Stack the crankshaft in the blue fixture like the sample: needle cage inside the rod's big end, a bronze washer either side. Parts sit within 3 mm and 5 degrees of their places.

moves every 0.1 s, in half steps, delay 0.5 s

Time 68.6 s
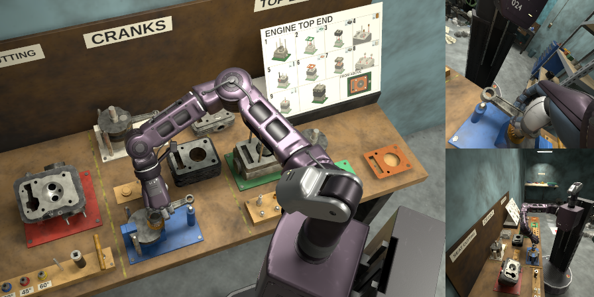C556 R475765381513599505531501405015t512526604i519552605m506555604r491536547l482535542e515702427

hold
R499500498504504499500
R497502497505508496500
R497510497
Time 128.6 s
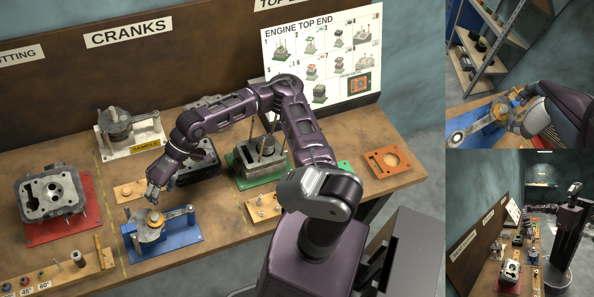C556 R477755390490598486432483429046t512511604i521570605m506569605r492534556l482533550e555717442

R604468568503530497500
R604468568503532497500e627456433
R602468569502534495500e618468425
R603470570501536496500e605472417
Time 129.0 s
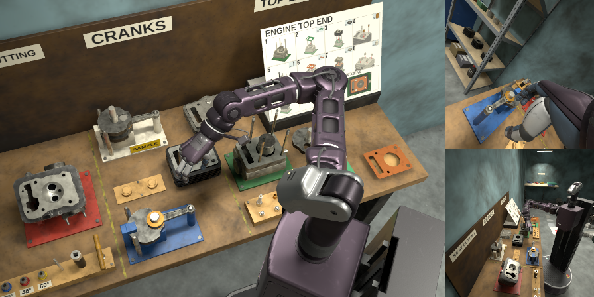C556 R494750401489599488424484436049t512509604i520570605m506570605r492534556l482533550e575711441

R603476570501540496500e595474412
R602482569502542495500e580480413
R599490567502542493500
R597498566502544493500
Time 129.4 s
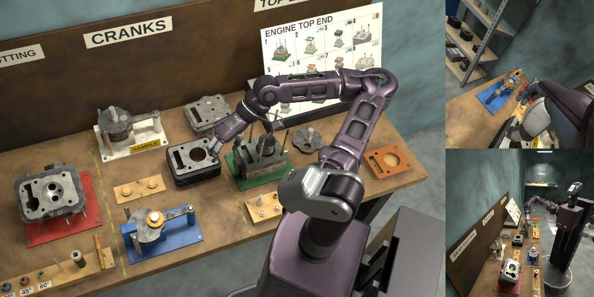C556 R514744415489599492413486452049t512509604i520570605m506570605r492534556l482533550e601702432

R592504564502544493500
R587506561502544493500
R583512558502544493500
R581522557502544493500
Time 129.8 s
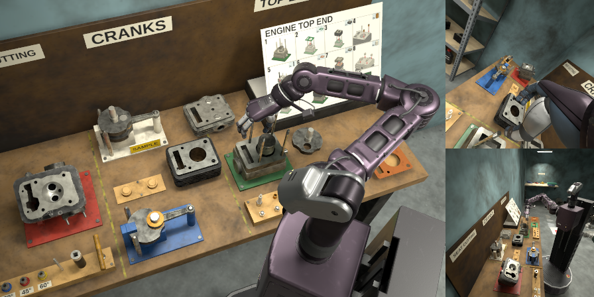C556 R536740430490599496403489479049t512509604i520570605m506570605r492534556l482533550e622696411

R576542554500544494500
R573562553500542494500
R569582548500542494500
R564594546501540496500
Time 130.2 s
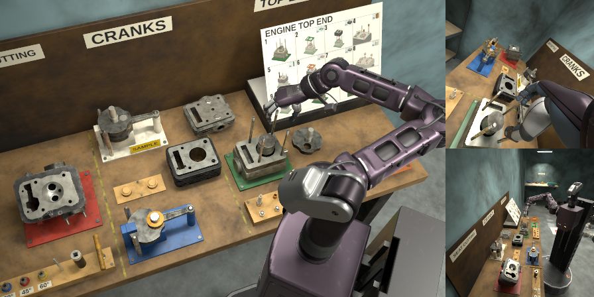C556 R553741442493600499401493508049t512509604i520570605m506570605r492534556l482533550e629694399

R561600542501540496500
R559602541500538494500
R550594536498534494500
R538582529499526496500
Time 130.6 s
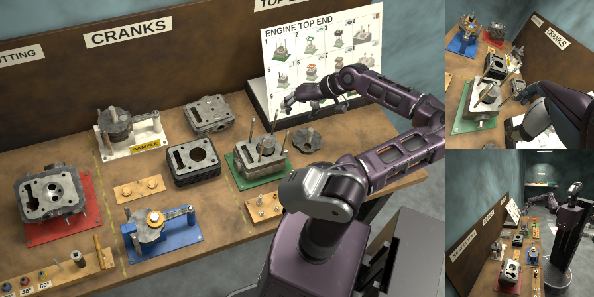C556 R568752452496600500407496535049t512509604i520570605m506570605r492534556l482533550e632694394

R520562516501516497500
R508544506
R499524498
R496510499
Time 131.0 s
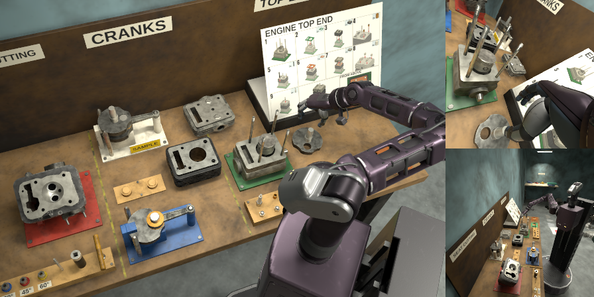C556 R579768459499600500417499555049t512509604i520570605m506570605r492534556l482533550e632697396

hold
hold
hold
hold
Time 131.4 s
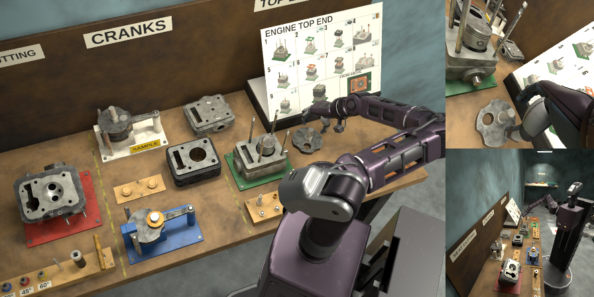C556 R583780462500600500422500563049t512509604i520570605m506570605r492534556l482533550e631702399

R497500499
hold
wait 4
R496498499
hold
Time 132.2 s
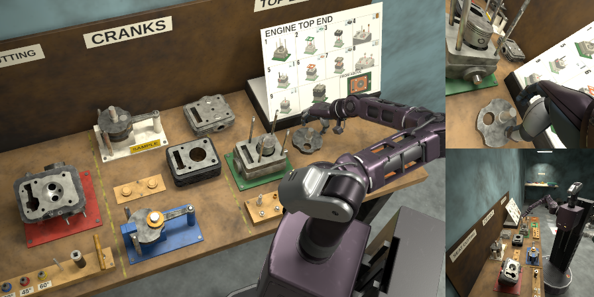C556 R583781462500600500422500563049t512509604i520570605m506570605r492534556l482533550e630702400

hold
R496500499
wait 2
R496504499
R495514498
R495530498497500499500
R496546499
R496554499
R497552499
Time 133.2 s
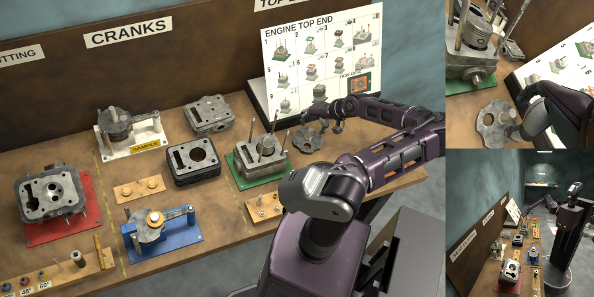C556 R583781462500600500422500563049t512509604i520570605m506570605r492534556l482533550e630702400

R497538499
R497522499
R497510499
hold
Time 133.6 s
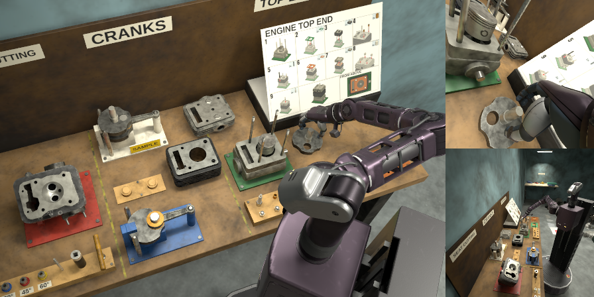C556 R582789462500600499422501563049t512509604i520570605m506570605r492534556l482533550e629706403

hold
hold
hold
hold
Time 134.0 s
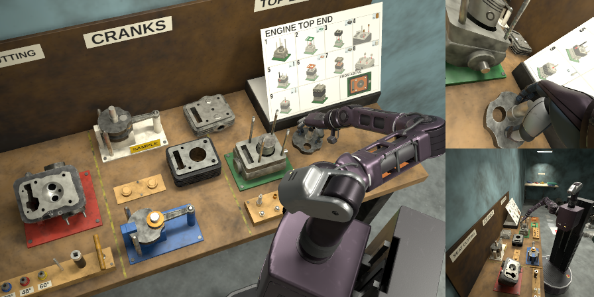C556 R582794462500600499422501563049t512509604i520570605m506570605r492534556l482533550e628710404

hold
Rt502515501i497487500m498488501
Rt502519501i498489501m497489502
Rt502516500i498488500m498488501
Ri500491499m500491499
Rt501505499i500493499
Rt501507498i500490499m500495499
Rt501510497i499487498m500493498
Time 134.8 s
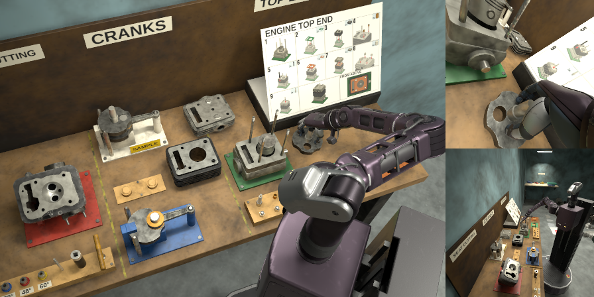C556 R582794462500600499422501563030t514519605i518561606m504561606r492534556l482533550e628710404

Rt500513496
Rt500516495i499489497
Rt501519494
Rt501522492
hold
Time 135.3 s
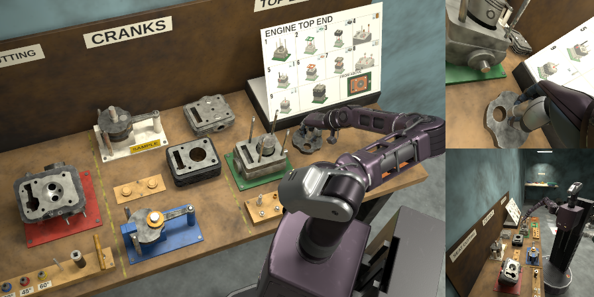C556 R582794462500600499422501563019t515524605i518556606m503555606r492534556l482533550e628710404

hold
Rt498509500i499493498m501492499
Rm501491498
hold
R499502498500500500500t499511498
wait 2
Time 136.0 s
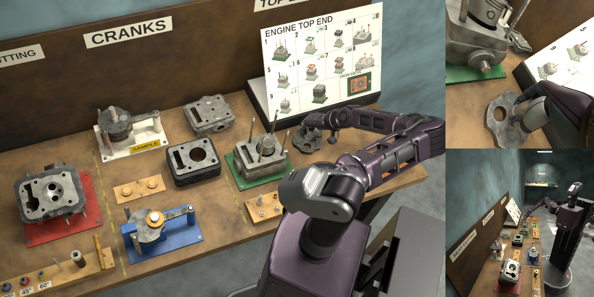C556 R582794462500600499422501563018t514525605i518556607m503555607r492534556l482533550e628710404

hold
hold
hold
R499498498
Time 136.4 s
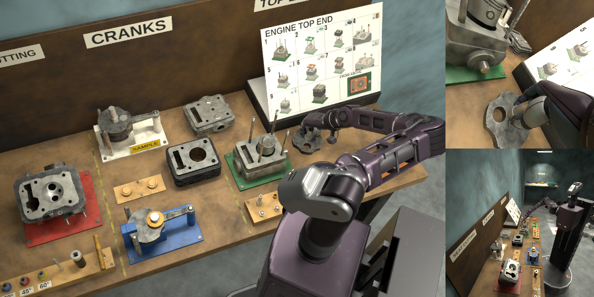C556 R582794462500600499422500563018t513524607i518556606m503554607r492534556l482533550e628710404

hold
R499494498
R499492498
R499488498
R497484499
R497480499
R497482497
R497488497
hold
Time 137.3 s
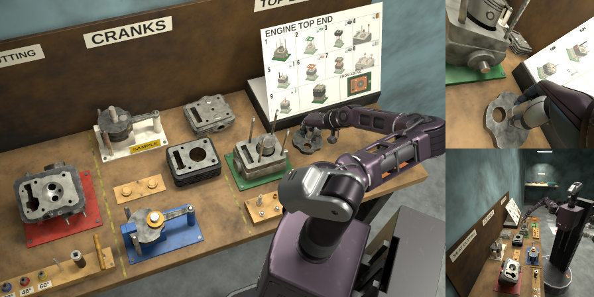C556 R582794462500600499422501563018t513524607i518556606m504554607r492534556l482533550e628710403

Rm500493497
Rm500492498
R497496499i499495498
hold
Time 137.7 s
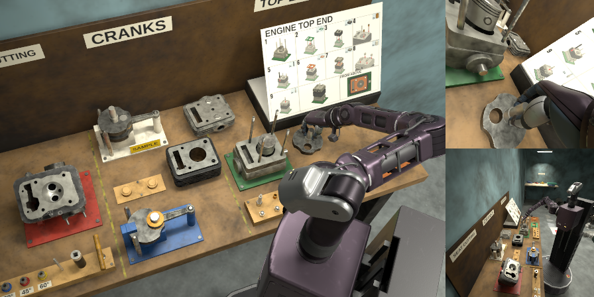C556 R582791462500600499422501563014t512525606i518553606m504552607r492534556l482533550e629708403

Rt501510498
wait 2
Rt500505499i500498499m500497499
Rt500501500i500501500m500501500
Rt500498500i500502500m500503500
Rt500496499i499504500m500505500
Rt500490498i500510500m500510499
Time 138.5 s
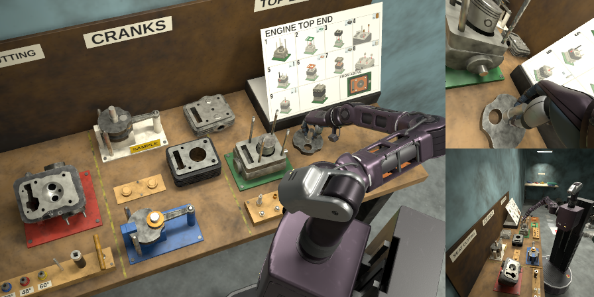C556 R582791462500600499422500563014t512525607i517553605m503550607r492534556l482533550e629708403

Rt500486498i501515500m501515498
Rt500491498i503510500m501511498
Rt500497499i503502500m501506499
Rm501501500
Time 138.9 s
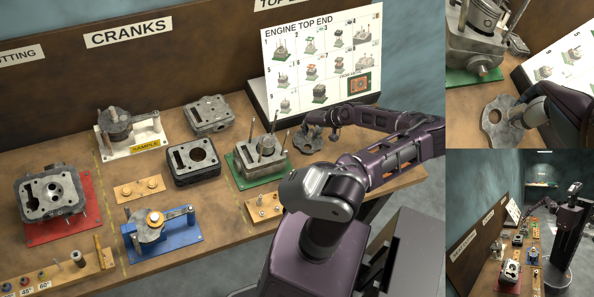C556 R582791462500600499422500563019t512522607i517555605m503553607r492534556l482533550e629708403

Rt500501500
Rt500501500
hold
hold
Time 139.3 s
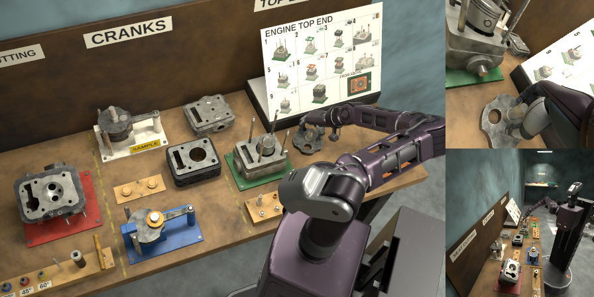C556 R582791462500600499422500563043t512511604i518568605m504566605r492534556l482533550e629708403

hold
R497502499
R498512494502500499500
R498516494
R499516496
R499510498
hold
R497502499
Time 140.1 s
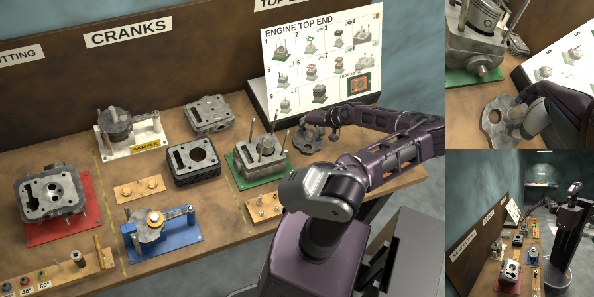C556 R582791462500600499422500563041t512512604i520565605m505566605r492534556l482533550e629708403

hold
hold
hold
hold
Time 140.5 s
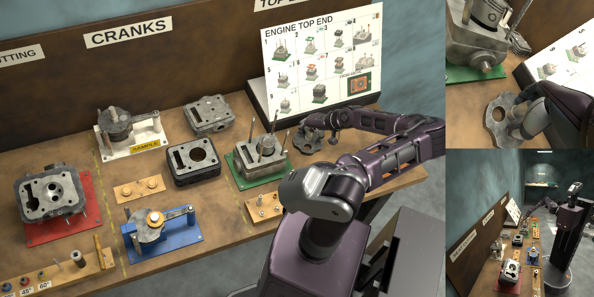C556 R583794461500600500422500563041t512512604i520565605m505566605r492534556l482533550e629710403

hold
Rt501512500i498489500m498488500
Rt503525499i499485498m498485497
Rt504529495i499482495m499483493
Rt504526493i499482494m501483492
Rt505537484i498483493m501484491
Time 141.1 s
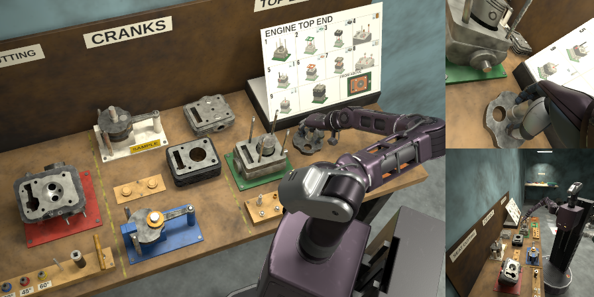C556 R583794461500600500422500563041t512512604i520565605m505566605r492534556l482533550e629710403

Rt504538482m501484491
Ri498483493
hold
Rt503534482i497479492
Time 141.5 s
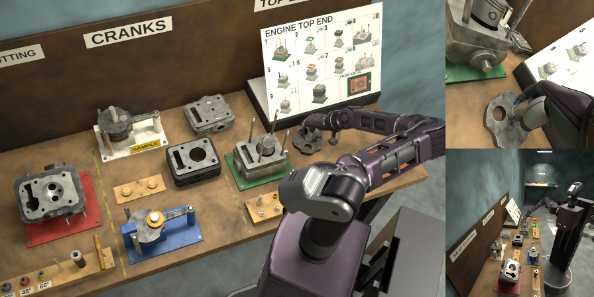C556 R583794461500600500422500563017t514525605i519556605m503553603r492534556l482533550e629710403

Rt502534483m504489494
hold
hold
R497498497
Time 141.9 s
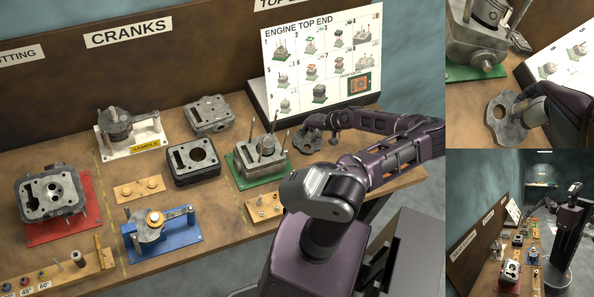C556 R583794461500600500422500563013t515528605i520558605m500550601r492534556l482533550e629710403

R497496497t499533483i498477491
R497494499
R497490499i497476491
R497488499
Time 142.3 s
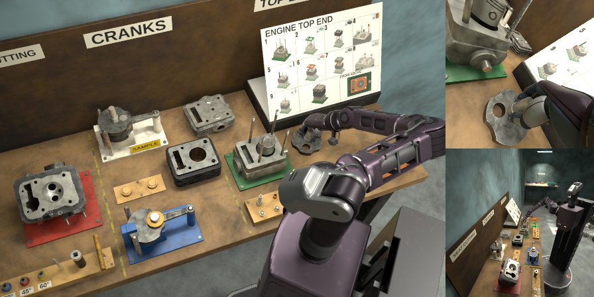C556 R583794462500600500422500563013t518529605i519559605m502549601r492534556l482533550e629710403

R496486499
R496484499
R495484498
hold
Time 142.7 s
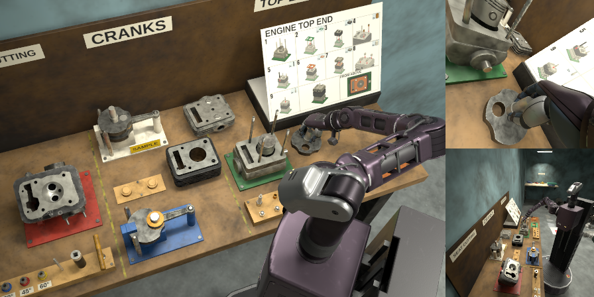C556 R583794461500600500422500563013t518529605i520560605m502550602r492534556l482533550e629710403

hold
R497486499
hold
hold
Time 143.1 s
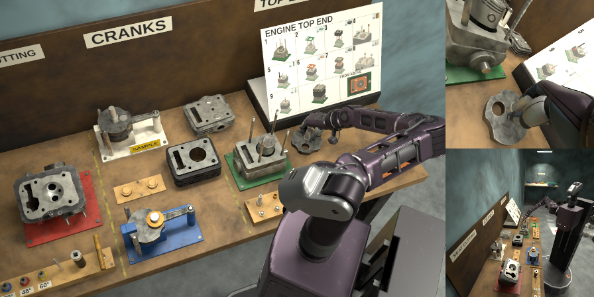C556 R583793462500600500422500563012t519529605i515560605m502549602r492534556l482533550e629709403

hold
hold
R497498499
R497502499
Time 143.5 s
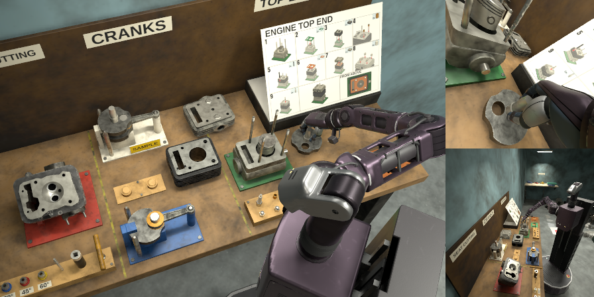C556 R583792461500600500422500563012t520529605i515560605m503549602r492534556l482533550e629708402

R497504497
R497502497
R497498497
R497496499
hold
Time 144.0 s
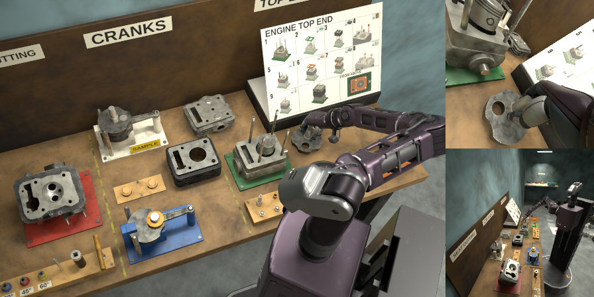C556 R583792461500600500422500563012t520529605i515560605m503549602r492534556l482533550e629708402

hold
hold
hold
hold
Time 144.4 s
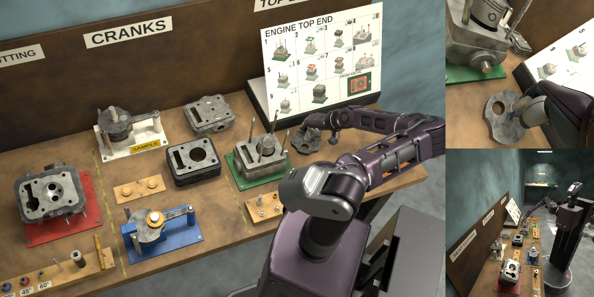C556 R583794461500600500422500563012t520529605i515560605m503549602r492534556l482533550e629709403

R497500497t498518494i501487497m501495497
Rt499500500i500499500m500499500
Rt500498500i500502500m500502500
Rt499496500i499504500m499505501
Rt498485499i500511500m500513502
R497498499t495483498i503513500m501518502
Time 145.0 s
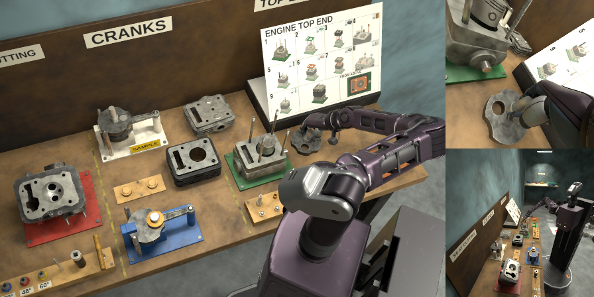C556 R583794461500600500422500563012t520529605i515560605m503549602r492534556l482533550e629710403

Rt495489499i504506500m502512502
Rt495497499i504498500m502504501
R495500498i503493500m502500501
R492502494t498501500
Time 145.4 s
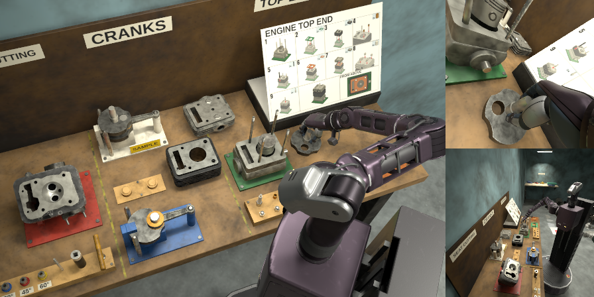C556 R583794461500600500422500563020t520525605i514563605m502552602r492534556l482533550e629710403

R489502493
R490502495
R492500496i500499500
R495500498
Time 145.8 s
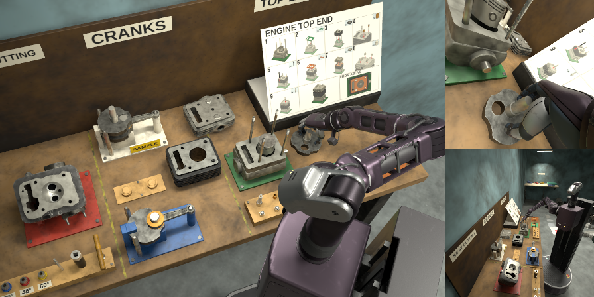C556 R583794461500600500422500563043t514512604i519570605m504566605r492534556l482533550e629710403

hold
hold
hold
hold
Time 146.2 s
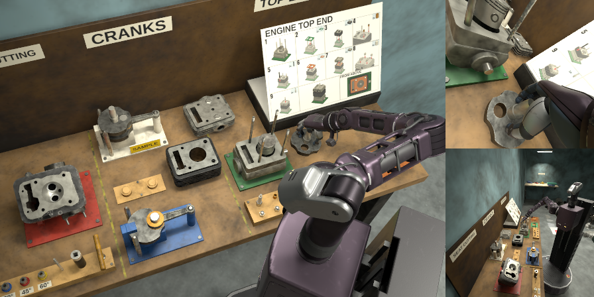C556 R581794461500600500422500563040t513513604i520566605m505566605r492534556l482533550e628709404

hold
R495498498
R494498496
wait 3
R497500499
hold
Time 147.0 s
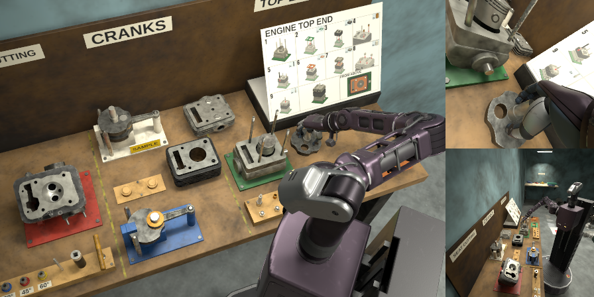C556 R581794460500600500422500563040t513513604i520566605m505566605r492534556l482533550e628708404

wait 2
Rt501512500i498489500m498489500
Rt503526498i499485498m498485497
Rt504529495i499482495m499483493
Rt504525493i499482494m501483492
Rt504535485i498483493m501484491
Rt504537482i498483493
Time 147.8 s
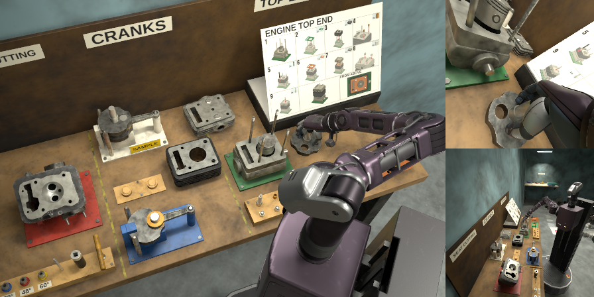C556 R581794460500600500422500563039t513513604i520565605m505565605r492534556l482533550e628708404

Rt503538481m501484491
hold
Rt503536481
hold
hold
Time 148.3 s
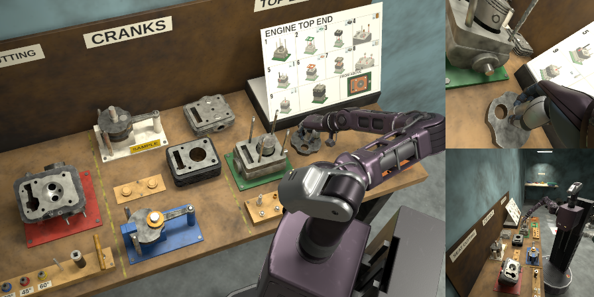C556 R581794460500600500422500563016t515527605i519554604m502556603r492534556l482533550e628708404

Rt500521492i497488498m501488499
Rt500522491i497485495m502486496
Ri497485495m502487496
Ri498486496m501487496
Ri498487497m501488497
hold
Rt500523492
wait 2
R497500499
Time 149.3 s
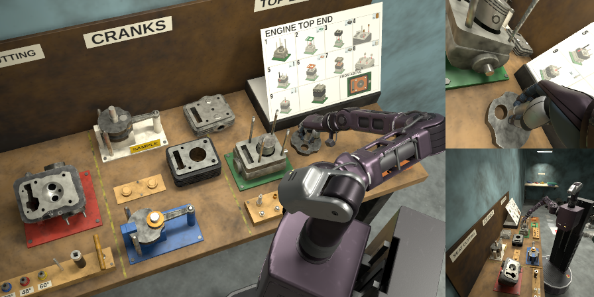C556 R581794460500600500422500563016t514526605i520554606m502555606r492534556l482533550e628708404

R499498498
R499496498
R499494498
R497490499
R497488499
R497486499
hold
R497488497
hold
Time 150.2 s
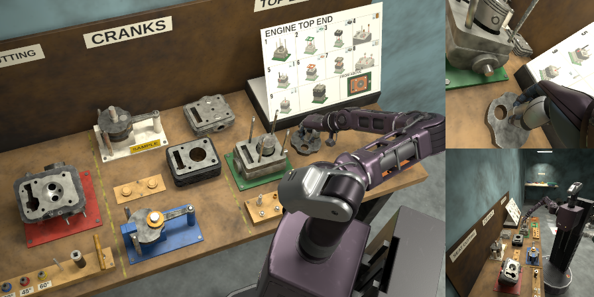C556 R581794460500600500422500563016t514526606i520554606m503555606r492534556l482533550e628708404

hold
hold
hold
hold
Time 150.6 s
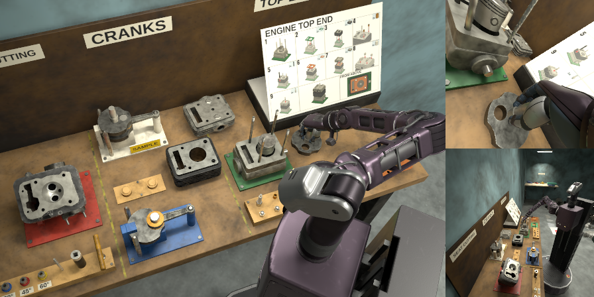C556 R581793460500600500422500563016t514526606i520554606m503556607r492534556l482533550e628707404

hold
R496496499
R496500499
R497504499
R497502497
R497500497
hold
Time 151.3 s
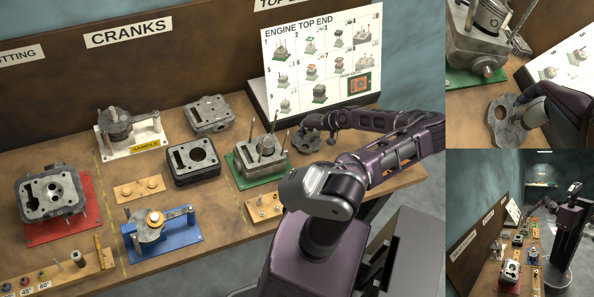C556 R581793460500600500422500563016t514526606i520554606m503556607r492534556l482533550e628707404

hold
hold
hold
hold
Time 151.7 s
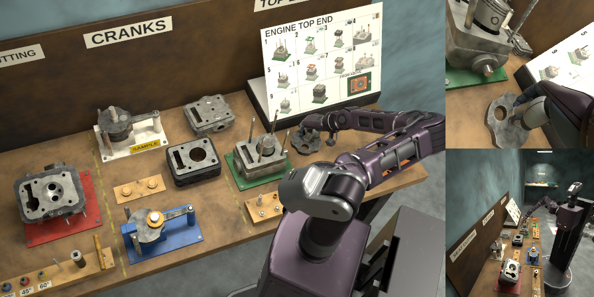C556 R581794460500600500422500563016t514526606i520554606m503555607r492534556l482533550e628707404

hold
Rt500512497i499494498m501494498
Rt499500500i500499500m500499500
Rt500498500i500502500m500502500
Rt500496500i500504500m499504500
Rt500490499i500510499m500510499
Rt499487498i500513499m501512499
Rt499492499i500507500m502505499
Rt499498499m502500499
Ri500498500
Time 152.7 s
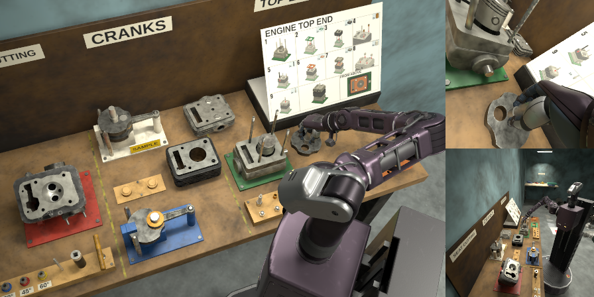C556 R581794460500600500422500563020t514523606i520555606m503557607r492534556l482533550e628708404

hold
hold
hold
R497500499
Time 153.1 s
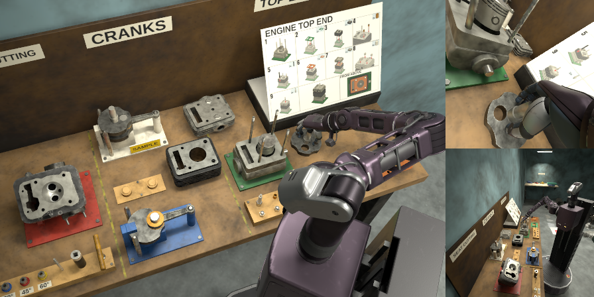C556 R581794460500600500422500563042t513512605i520566606m504567606r492534556l482533550e628708404

R497504499
R498506501
hold
hold
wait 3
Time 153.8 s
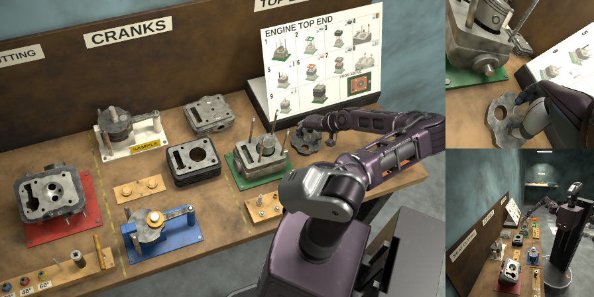C556 R581794460500600500422500563039t513514604i520565605m505565605r492534556l482533550e628708404

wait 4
Rt501513500i498489500m499489500
R497500499t503527497i498485498m499484496
Rt505536489i499482495m499483493
Rt507538480i499482494m500483492
Rt506539476i499482493m501484491
Rt506538477
Rt505536478m501483491
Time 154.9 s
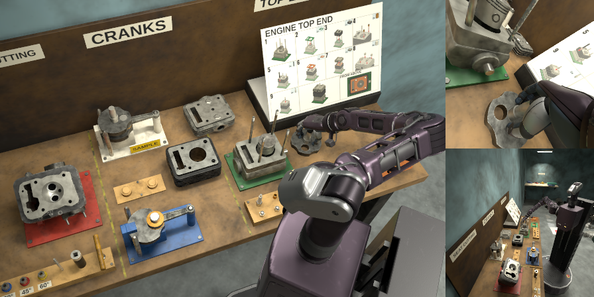C556 R581795460500600500422500563034t513516605i519562606m504563605r492534556l482533550e628708404

Rt503536478
hold
R497498499t502534479
hold
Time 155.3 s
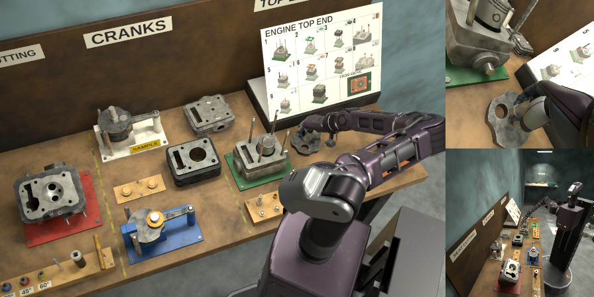C556 R581795460500600500422500563016t515528604i520556605m503556604r492534556l482533550e628709404

hold
hold
R497494499
R497492499
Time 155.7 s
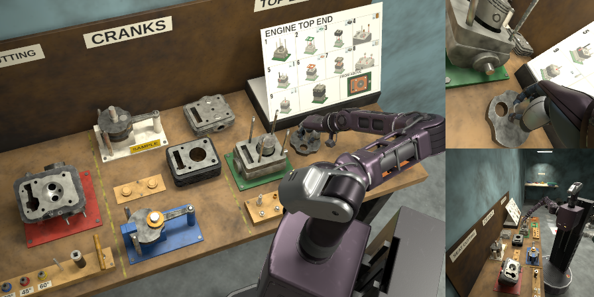C556 R581795460500600500422500563014t517529604i521557605m501555603r492534556l482533550e628709404

R497490499
R497484499
R497480499
R495478498
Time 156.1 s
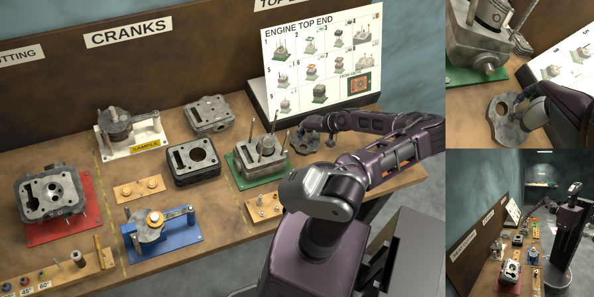C556 R581795460500600500422500563014t517529604i521557605m501555603r492534556l482533550e628709404

R495478498
R497476499
hold
R497486499
